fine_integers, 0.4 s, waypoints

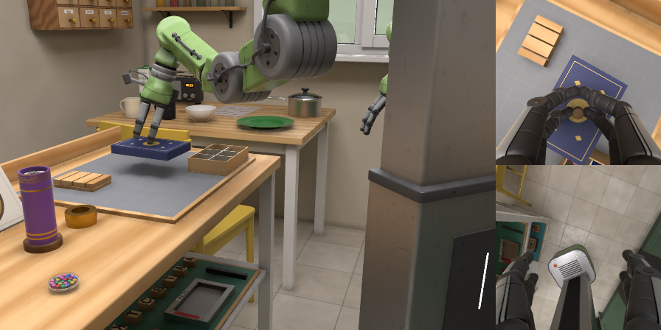R 367 -272 105, 4 2 -100, -40 -91 -3, 126, tips 18 -74 147, 18 74 147, -18 74 147, -18 -74 147. L 554 347 106, 11 32 -94, 95 -32 0, 0, tips 18 8 145, 18 -6 145, -18 -15 147, -18 15 147. Base. Camera -620 578 377, 88 -38 -29, -40 -92 0
36710,-27164,10488,-30514,6428,-537,12610,1844,-7383,14668,1842,7364,14674,-1842,7364,14674,-1842,-7364,14674,55407,34718,10585,-23655,-17014,-4189,0,1826,754,14520,1842,-611,14519,-1842,-1486,14662,-1842,1492,14665,0,0,0

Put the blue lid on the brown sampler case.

36671,-27216,10487,-30505,6427,-560,12610,1844,-7381,14669,1842,7362,14674,-1842,7362,14674,-1842,-7362,14674,54946,28179,10897,-27790,-10729,-4882,0,1825,635,14449,1842,-335,14399,-1842,-899,14433,-1842,903,14435,7,0,-3
